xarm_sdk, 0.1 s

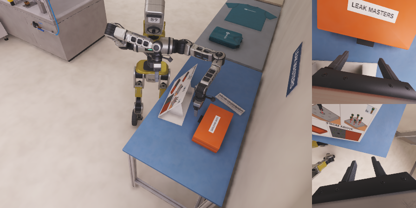R 400 42 333, 34 5 -94, 94 8 34, 44. L 486 355 134, 7 12 -99, 88 -47 0, 88. Base. Camera 1326 29 1218, -63 2 -78, -4 100 6
right.set_servo_cartesian([400.4, 41.7, 333.5, 159.9, -1.4, 95.1])
right.set_gripper_position(342)
left.set_servo_cartesian([485.8, 354.6, 134.0, 179.9, -7.9, 62.0])
left.set_gripper_position(679)
base.move(0.0, 0.0, 0.0)

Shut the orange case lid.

finish()
